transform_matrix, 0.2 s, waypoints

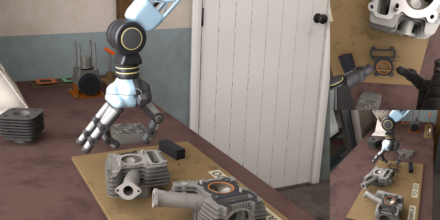R 763 -40 74, -3 -1 -100, 91 42 -3, 60, tips 0 -43 167, 30 125 157, 0 41 169, -30 125 157. Camera 621 1205 540, 4 -96 -29, -100 -4 1
matrix: -0.419 0.908 -0.030 0.763 0.908 0.419 -0.007 -0.040 0.006 -0.030 -1.000 0.074; gripper: 0.060; thumb: 0.000 -0.043 0.167; index: 0.030 0.125 0.157; middle: 0.000 0.041 0.169; ring: -0.030 0.125 0.157

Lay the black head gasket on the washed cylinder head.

matrix: -0.437 0.899 -0.038 0.763 0.899 0.437 -0.018 -0.044 0.000 -0.042 -0.999 0.058; thumb: 0.000 -0.042 0.166; middle: 0.000 0.040 0.169
